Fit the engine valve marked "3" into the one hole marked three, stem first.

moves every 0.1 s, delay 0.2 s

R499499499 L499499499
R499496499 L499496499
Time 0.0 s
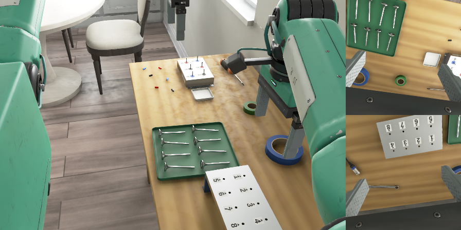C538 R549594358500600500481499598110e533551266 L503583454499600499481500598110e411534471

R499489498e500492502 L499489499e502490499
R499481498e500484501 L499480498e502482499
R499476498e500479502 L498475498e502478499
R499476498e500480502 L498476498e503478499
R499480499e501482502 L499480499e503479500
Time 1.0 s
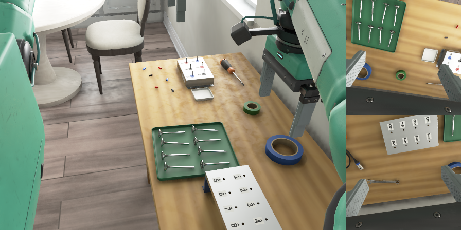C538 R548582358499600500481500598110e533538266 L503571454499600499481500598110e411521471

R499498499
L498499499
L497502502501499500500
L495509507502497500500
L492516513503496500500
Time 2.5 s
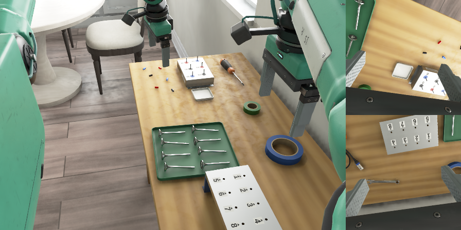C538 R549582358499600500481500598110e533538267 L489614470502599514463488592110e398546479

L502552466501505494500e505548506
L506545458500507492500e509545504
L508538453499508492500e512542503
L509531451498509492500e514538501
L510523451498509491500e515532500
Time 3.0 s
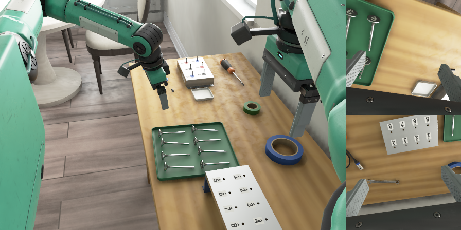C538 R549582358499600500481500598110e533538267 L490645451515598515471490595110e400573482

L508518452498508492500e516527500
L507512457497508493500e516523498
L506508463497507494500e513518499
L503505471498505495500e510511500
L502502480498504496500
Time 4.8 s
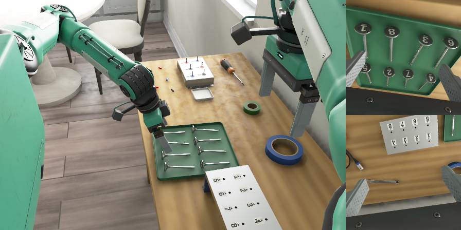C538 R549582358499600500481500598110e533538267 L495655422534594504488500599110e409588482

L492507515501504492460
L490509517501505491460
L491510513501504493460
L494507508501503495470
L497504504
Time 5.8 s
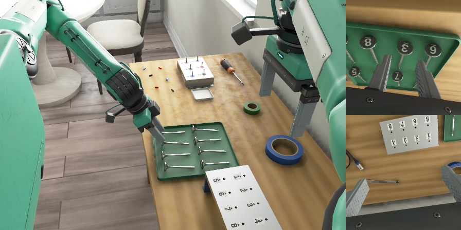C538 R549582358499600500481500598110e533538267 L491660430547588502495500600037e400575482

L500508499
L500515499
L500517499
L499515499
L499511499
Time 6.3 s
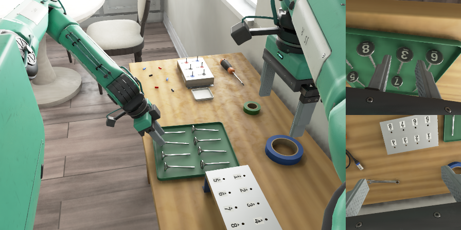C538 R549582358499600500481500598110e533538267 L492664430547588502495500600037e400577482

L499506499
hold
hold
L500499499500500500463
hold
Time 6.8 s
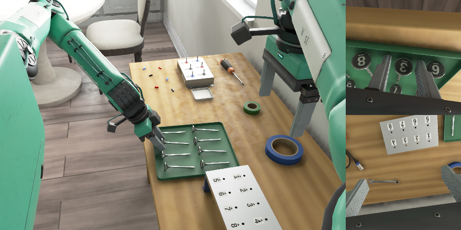C538 R549582358500600500481500598110e533538267 L492669430547588502495500600037e401581482

hold
hold
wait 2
R500499493 L501489498499499502500
R501499487 L504478497497497504500
R503499479 L508470494495494506500
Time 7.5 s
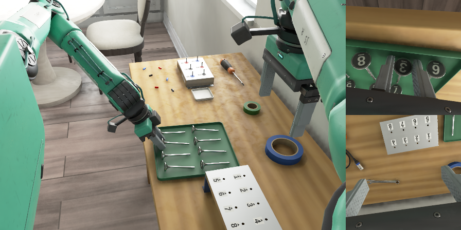C538 R549582357500600500481500598110e533538266 L492667429546589502494501600027e402580482

R504499474 L510468491492491509500
R505499472 L511467487490489510500
R504500473 L512469485490489511500
R504500473 L514471483490489511500
R505499473 L515472480490489511500
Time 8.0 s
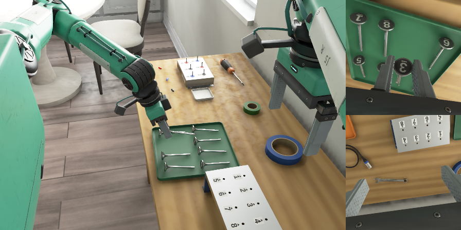C538 R551582346500600501481499598110e533539256 L497653425533594496479512597027e405582482

R504499477 L516474477490489511500
R502499482 L517476476489489511500
R501499488 L518478475489489511500e542520491
R501499492 L518479474490489511500
L519481473490489511500
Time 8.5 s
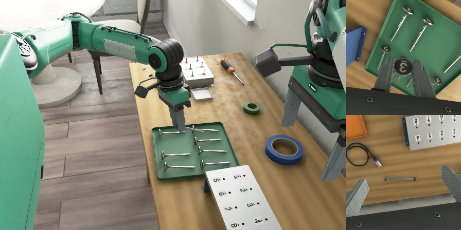C538 R553582335500600501481499598110e533541245 L506639414514597482456523587027e422594480

L519483472490489511500
L520485470490489511500
R498499498 L521487470490488511500
L521488469489488511500
L521489469489489511500
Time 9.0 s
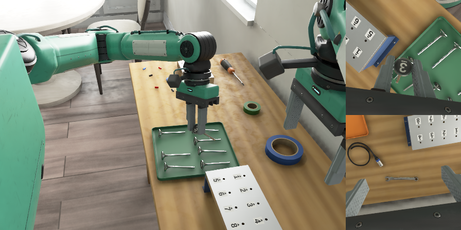C538 R553582334500600500481500598110e533541244 L516630400499594466434525571027e444603473

R499499499 L521491469490489511500
L522492469490489510500
L522494469490489510500
L522495469490489511500
L522496468490488511500
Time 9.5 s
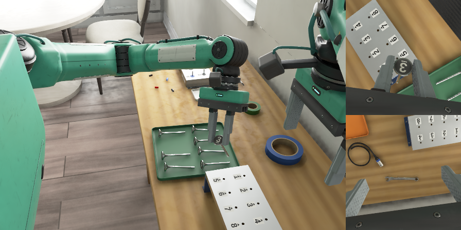C538 R553582333500600500481500598110e532541244 L530625382488583445415520548027e464610461

L523497469489488510500
L523499469489489510500
L523500470490489511500
L522501472491489510500
L519502476492491508500
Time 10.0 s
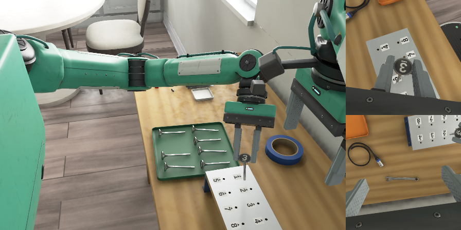C538 R553582333500600500481500598110e532541243 L543624365485568428404507527027e474616449

L513501483494493506500
L507500490496496504500
L503500496
L500500499500499500500
hold
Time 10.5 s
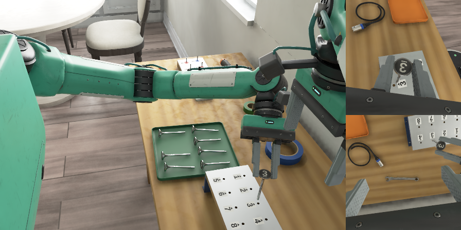C538 R553582333500600500481500598110e532541243 L549625358486559420401499516027e478620443

hold
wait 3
R498498499 L499498499
hold
hold
hold
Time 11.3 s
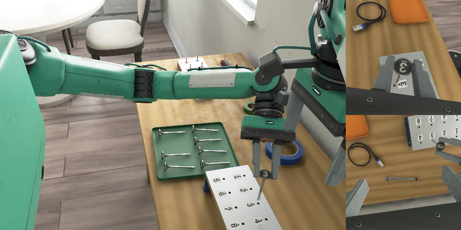C538 R553582333500600500481500598110e532541243 L549625357487559420401499515027e478620442

L501504501
L502508503
L502508502
L501506501
hold
L499501500
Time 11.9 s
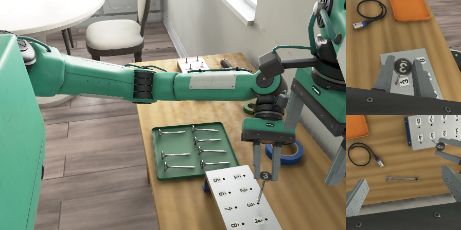C538 R553582333500600500481500598110e532541243 L550628358487559420401499515027e477621442

hold
hold
hold
L499500498
L498502498
L498503498
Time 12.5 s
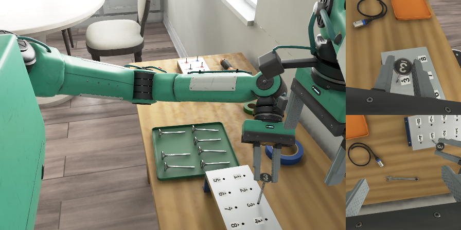C538 R553582333500600500481500598110e532541243 L551629359487559420401499515027e477621442

L499503499
L499503499
L499503499
L499502499
hold
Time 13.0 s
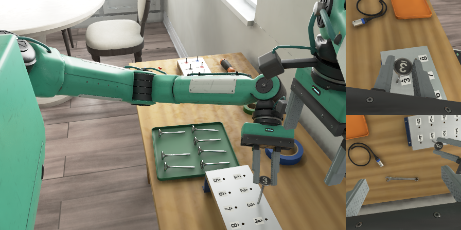C538 R553582333500600500481500598110e532541243 L550631358487559420401499515027e477622442

L499499500
hold
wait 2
L499505499
L499511499
L499517499e498504499
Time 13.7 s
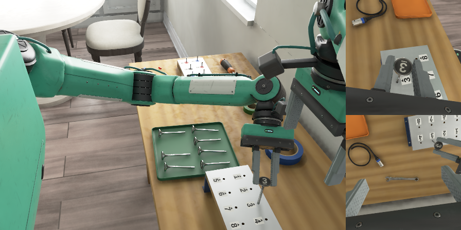C538 R553581333500600500481500598110e532541243 L550632358487559420401499515027e477622442

Re500499501 L499520500
L499522500
L498521499
L498518499
L499515499
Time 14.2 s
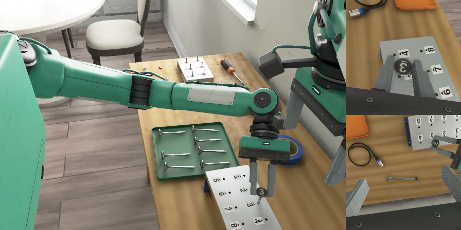C538 R553581333500600500481500598110e532540243 L550643358487559420401499515027e475625441

L499511499
L498507499
hold
hold
hold
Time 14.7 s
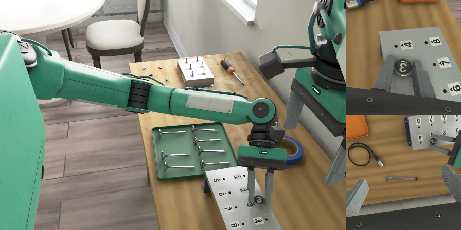C538 R553582333500600500481500598110e532540243 L550649358488559420401499515027e473628440

L498500498500501500518
hold
hold
hold
L500496502500500500510
L501489506
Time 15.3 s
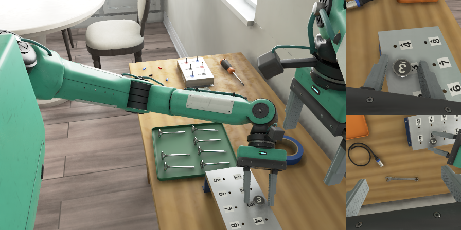C538 R553581333500600500481500598110e532540243 L550649358487559420401500516045e473628440

L502477512
L502466517
L501461518
L501461516
L501468512
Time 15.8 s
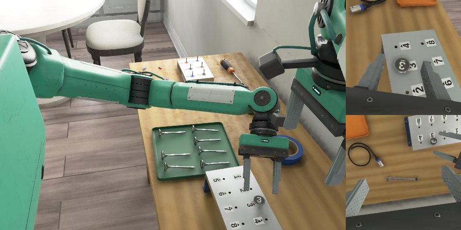C538 R553582333500600500481500598110e532540243 L551639364487559420401500516055e474622444

L501478507
L500487504
hold
hold
hold
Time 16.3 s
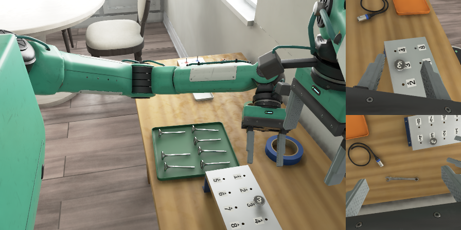C538 R553582333500600500481500598110e532540243 L552626369487559420401500516055e476618446

hold
hold
hold
hold
hold
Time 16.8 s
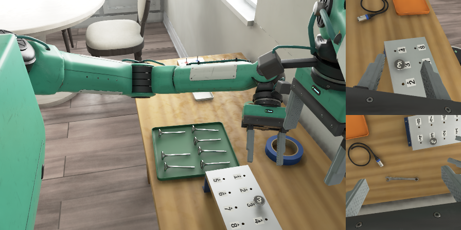C538 R553581333500600500481500598110e532540243 L552626369487559420401500516055e476618446

hold
hold
hold
hold
hold
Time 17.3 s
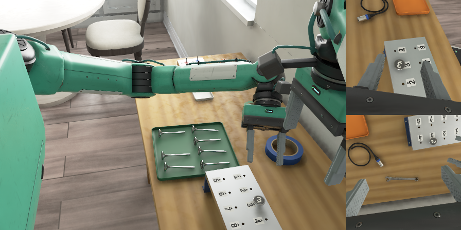C538 R553581333500600500481500598110e532540243 L552626369487559420401500516055e476618446

done
